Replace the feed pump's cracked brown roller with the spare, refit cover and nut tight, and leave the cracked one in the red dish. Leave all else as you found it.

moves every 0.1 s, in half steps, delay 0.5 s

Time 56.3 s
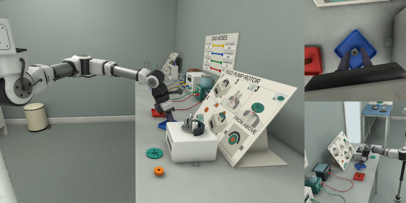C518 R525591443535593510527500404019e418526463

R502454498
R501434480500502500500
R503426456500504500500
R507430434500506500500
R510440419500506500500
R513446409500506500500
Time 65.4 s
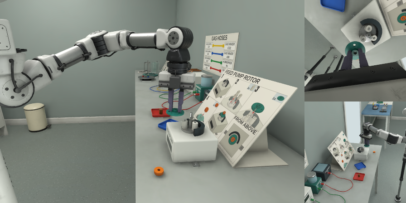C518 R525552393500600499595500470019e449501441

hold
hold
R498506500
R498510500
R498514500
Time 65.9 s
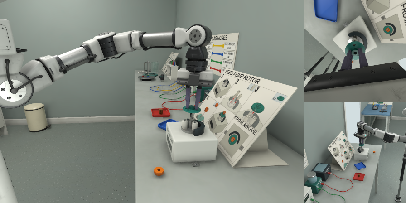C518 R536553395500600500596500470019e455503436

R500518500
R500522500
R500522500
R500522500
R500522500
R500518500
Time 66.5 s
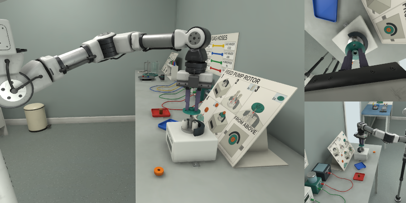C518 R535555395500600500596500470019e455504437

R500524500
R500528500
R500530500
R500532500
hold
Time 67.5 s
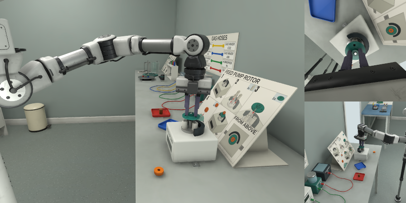C518 R535559395501600501596499471019e455506438

R500496502
hold
R498500500
R496500498
R500500498
R504500498
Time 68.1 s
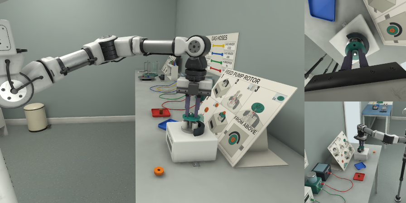C518 R536560395500600500596500470019e456506437

R502502500
R498504500
R498508500
R500512500
R500514500
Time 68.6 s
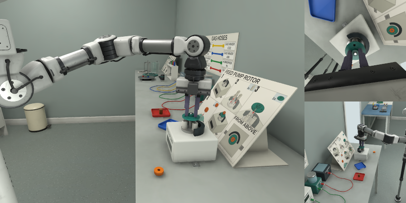C518 R536560395500600500596500471019e456506437

R500514500
hold
hold
hold
R500502502500500500517
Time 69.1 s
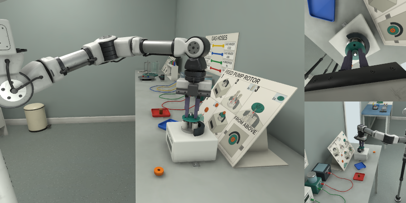C518 R535561395500600500596500471019e456506438

hold
hold
R500500500
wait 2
R500496500
R500472500
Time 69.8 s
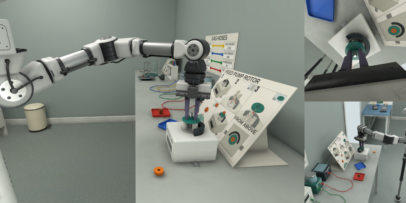C518 R535563395500600500596500470026e456507438

R496452496e496484498
R480462476500490500500
R459490455500478500504
R448520440500472500500
R442540438500470500506
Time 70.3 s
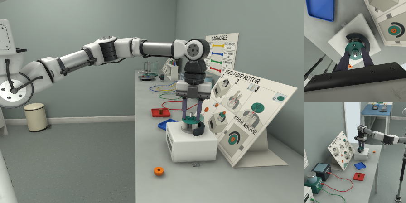C518 R535563395500600500596500470036e456507438

R443552436500472500500
R444554438500472500508
R446556440498472500500
R446558440498472500500
R450560444500474500500
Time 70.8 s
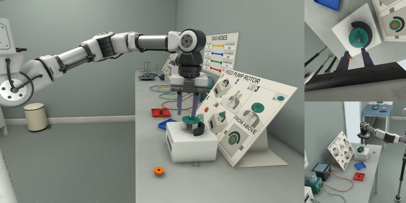C518 R527559385500600500599500486036e453503438

R456558449500478500500
R468550466498484500500
R481538481498490502500
R493522491
hold
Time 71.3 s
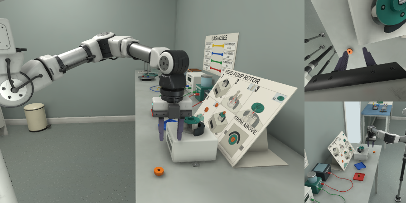C518 R514572371500600500600500509044e454503438

R500500500
hold
R500504502
R500524502
R502544502
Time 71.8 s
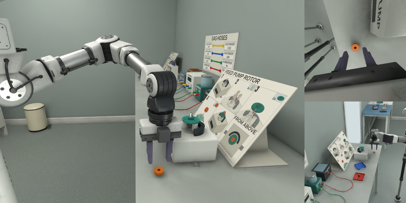C518 R507584362500600500598500522044e457506436

R502548500
R500540500
R498524500
hold
hold
R500500500500500500460
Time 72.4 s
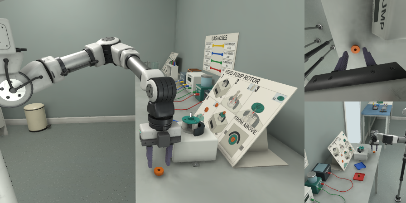C518 R507589363500600500598500522044e458508436

R500500500500500500460
R500500500500500500460
hold
R500500500500500500467
hold
hold
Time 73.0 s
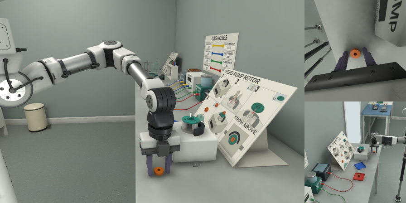C518 R507594363500600500598500522044e459511436

hold
R502486500
R502468502e494490502
R508438507500496500500e486476505
R513416515500494500500e480460505
R526406530502488500500e477458506
R537408543502480500500
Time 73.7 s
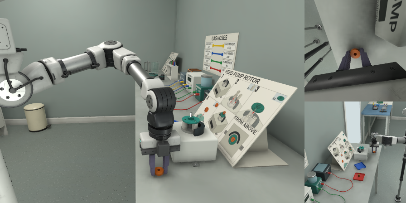C518 R507594363500600500598500522028e459511436

R548418554500474500500
R556428562500470500500
R561438569500468500500
R565446573500468500500
R567452575502466500500
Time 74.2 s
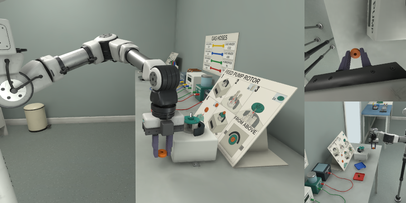C518 R510577366500600500596500526028e455504437

R563460571502466500500
R550480556502474498500
R533500539500484498500
R517508519500492500500
hold
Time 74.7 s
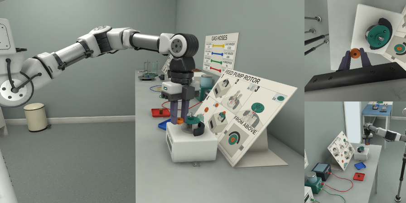C518 R526557384500600499584501554028e452497436

hold
hold
hold
R500504500
R500510500
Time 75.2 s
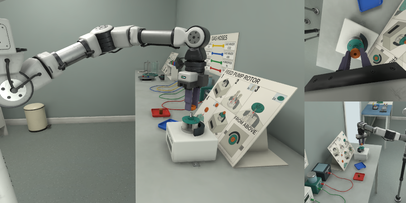C518 R535554395500600500574500568028e454497435

R500516500
R500520500
R500520500
R500520500
R498512500
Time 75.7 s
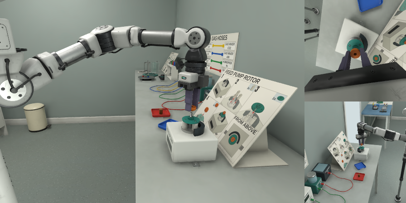C518 R535555395500600500574500567028e454498435

hold
hold
R500506502500544500500
R500506502500590500500
R502506502500612500500
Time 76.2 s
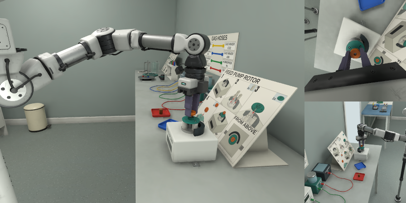C518 R535559395500600500574500568028e454499436

R502504502500614500500e505534510
R502504502498614500500
R502504502498612500500
R502504500498612500500
R502504500500614500500
R502504500500614500500
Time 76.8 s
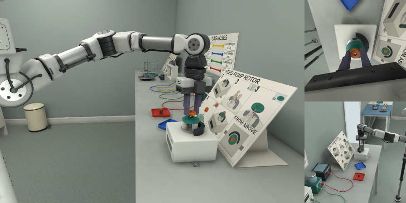C518 R536559395500600500599500513028e455504437

R502504500498614502500
R502504500498614502500
R502504498498612500500
R502502498498612500500
R502502498498614500500
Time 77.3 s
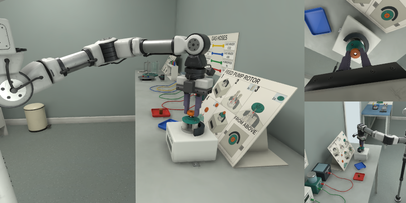C518 R536559395500600500563500422028e456509438

R502502498498614500500
R502502498498614502500
R500502498498614502500
R500502498498614502500
R500502498498614502500
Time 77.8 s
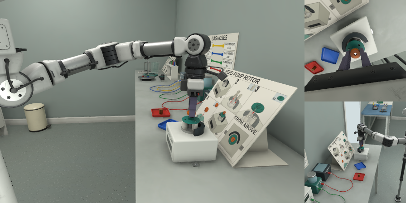C518 R536559395500600501477501403028e457512438

R500502498498612502500
R500502498498612502500e506516498
R500500498500612502500
R500500500500614502500
R500500500500614502500
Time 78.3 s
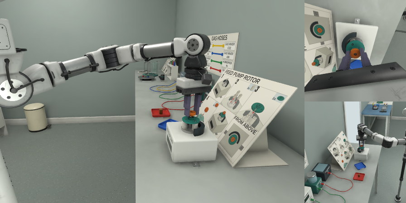C518 R535559395501600501402501479028e457516439

R500500500500612502500
R500500500500612502500e502488496
R500500500500612502500
R500500500500604500500
R500500500500568500500
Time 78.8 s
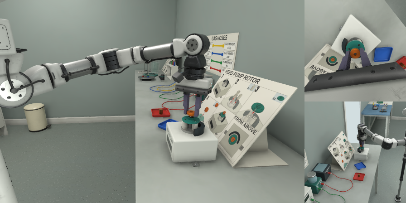C518 R535559395501600500431501573028e458519440

hold
R500500500
hold
R500500500500500500510
hold
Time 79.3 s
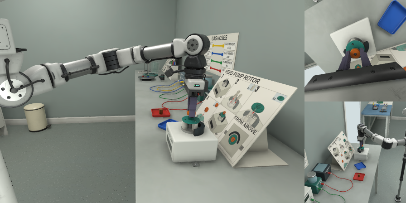C518 R535559395500600500521500598028e458518439

hold
hold
R500500500500492500500
R500500500500456500500
R500500500500416500500
R500500500500394500500
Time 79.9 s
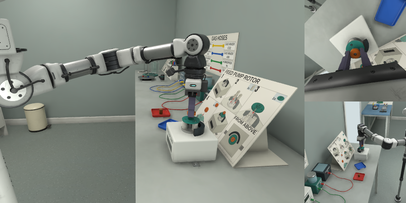C518 R535559395500600500525500597038e458518439

R500500500500390500500
R500500500500390500500
R502500500500390500500
R502500500502388500500
R500500500500390500500
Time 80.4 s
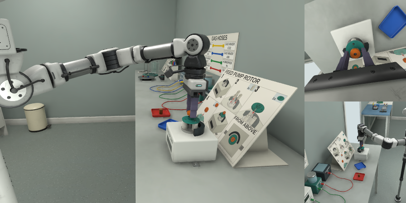C518 R535559395500600500485500599038e457517439

R500500500500390500500
R500500500500390500500
R500500500500390500500
R500500500500390500500
R500500500502390500500
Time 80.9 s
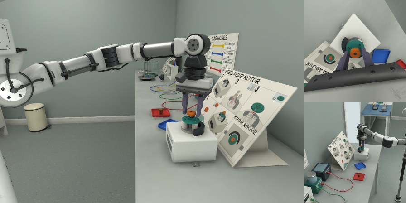C518 R536559395500600500405500531038e457513439

R500500500502390500500
R500500500500390498500
R500500500500390498500
R500500500500390500500
R500500500502390500500
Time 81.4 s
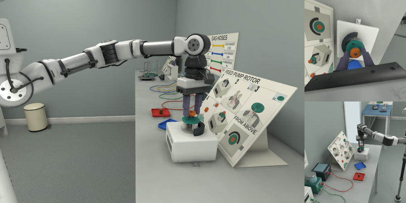C518 R536559395500600500423500436038e456509438

R500500500502390500500
R500500500500390500500
R500500500500390500500e498492498
R500498500502390500500e500500500
R500500500502390500500
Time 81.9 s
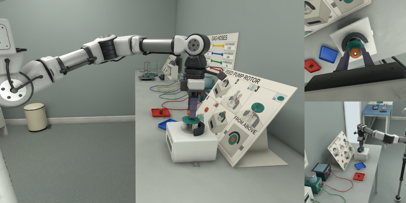C518 R536559395500600500513500401038e455504437

R500500500500390498500e498500502
R500500500500390498500e500504502
R500500500500388500500
R500500500502388500500
R498500500502398500500
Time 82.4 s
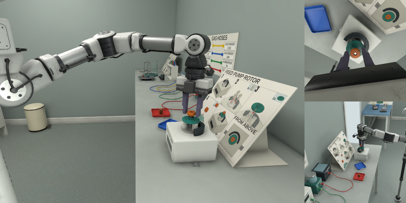C518 R536559395500600500586500449038e455502436

R500500500500436500500
R500500500500474500500
hold
R500500500500500500462
hold
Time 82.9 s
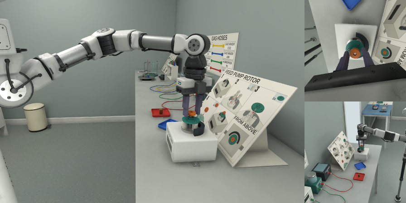C518 R536559395500600500585499552038e454499435

hold
hold
hold
hold
R500500500500508500500
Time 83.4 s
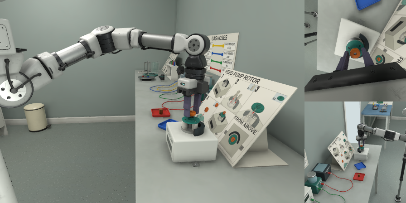C518 R536559395500600500578500562037e454498435

R500500500500546500500
R500500500500588500500e503526510
R500500500498608500500
R500500500498610500500
R500500500500610500500
R500500500500612502500
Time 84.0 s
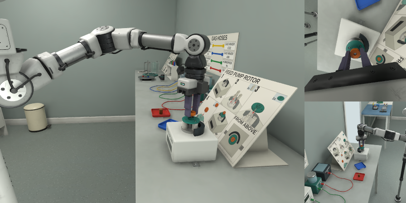C518 R536559395500600500582500557029e454499435

R500500500498612502500
R500500500498612502500
R500500500500612502500
R500500500500612500500
R500500500500612500500
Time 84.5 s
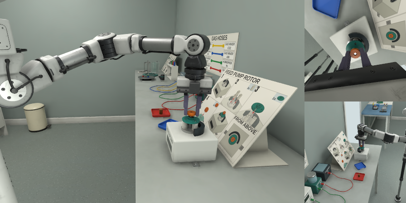C518 R536559395501600500597500474029e455504437

R500500500500612502500
R500500500500612502500
R500500500500612502500
R500500500498612502500
R500500500498610502500
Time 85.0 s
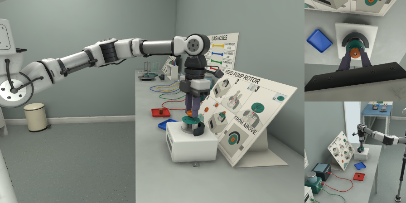C518 R536559395501600500519500402029e456510439

R500500500498610502500
R500500500498612502500
R500500500500612502500
R500500500500612502500e504518500
R502500500500612502500
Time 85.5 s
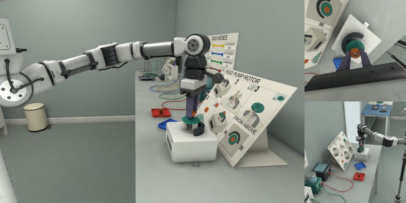C518 R536559395501600501426501433029e457513439

R502500500500612502500
R502500500500612502500
R502500500500612502500
R502500500500612502500
R502500500502612502500
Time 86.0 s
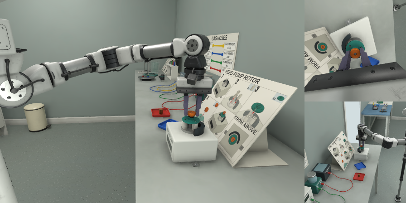C518 R535560395501600500404501527029e457517440

R502500500502612500500
R502500500500604500500
R502500500500566500500
R502500500500526500500
hold
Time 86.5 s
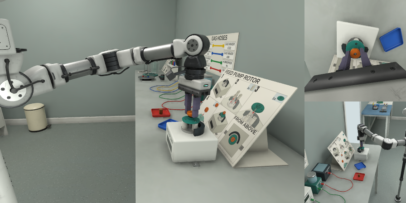C518 R535560395500600500473500596029e458519439

hold
R502500500500498500510
hold
hold
hold
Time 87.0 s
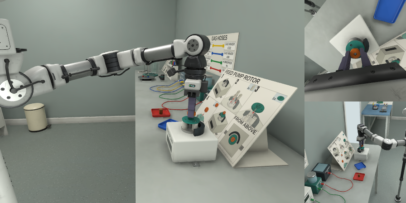C518 R535560395500600500532500595029e458520439

hold
hold
R500500498500492500500
R500500500502454500500e502502498
R500500500502414500500
R500500500500394500500
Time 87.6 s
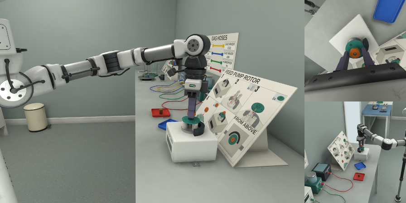C518 R536560395500600500532500595039e458520439

R500500500500390500500
R500500500500388500500
R500500500500388498500
R500500500500388498500
R500500500500388500500
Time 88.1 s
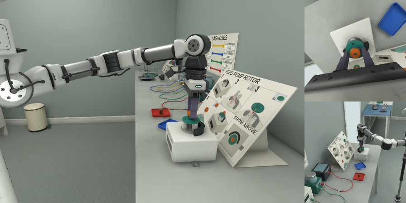C518 R536560395500600500481500598039e458520439

R500500500500388500500
R500500500500388500500
R498498500500388500500
R500498500502388500500e498496500
R500500500502388500500
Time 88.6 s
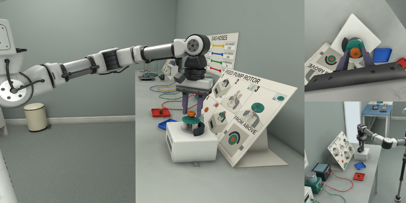C518 R536560395500600500406500535039e458517439

R500502500500388500500
R500500500500388500500
R500500500500390500500
R500500500502390498500
R500500500502388498500
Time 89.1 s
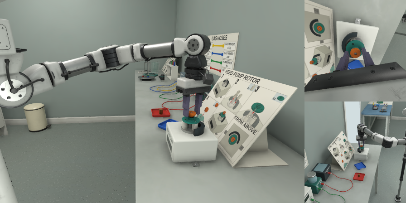C518 R536559395500600500421500438039e457515439

R500498500500388500500
R500500500500388500500
R500500500500388500500
R498500500502388500500
R500500500502388500500
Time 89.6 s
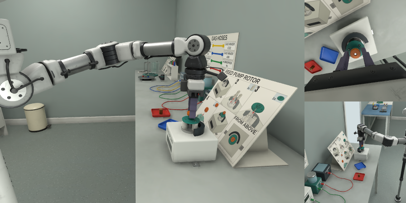C518 R536560395500600500500500400039e457512439

R500500500500388498500
R500500500500388498500
R500500502500388500500
R500500500500388500500
R500500500502396500500
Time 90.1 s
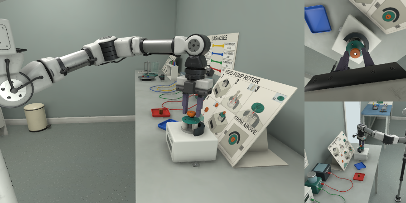C518 R536559395500600500590500457039e456506437

R500500500502434500500
R500500500
hold
R500498500498500500461
hold
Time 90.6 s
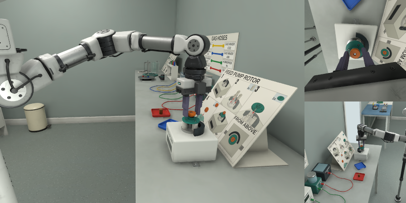C518 R536560395500600500589500546039e454501436

R500500500500500500500
hold
hold
hold
R500500500500508500500
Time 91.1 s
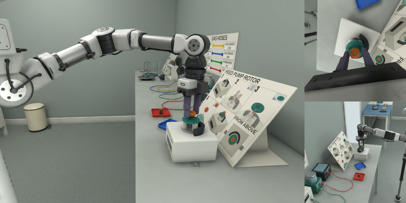C518 R536559395500600500578500562039e454499435

R500500500500546500500
R500500500500586500500
R500500500500606500500
R500500500500610500500
R500500500498612502500
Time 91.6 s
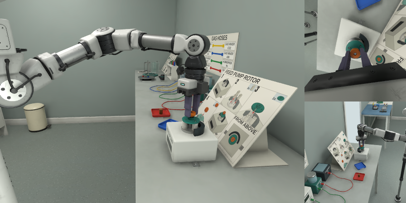C518 R536559395500600500579500561029e454499435

R500500500498612502500
R500500500500612502500
R500500500500612500500e508526505
R500500500500612502500
R500500500500612502500
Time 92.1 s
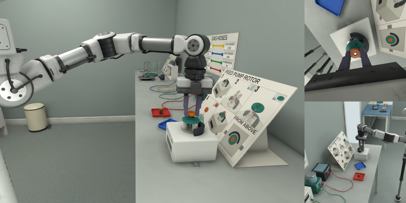C518 R536559395500600500597500475029e455504437

R500500500500612502500
R500500500500612502500
R500500500500612502500
R500500500500612500500
R500500500498612502500
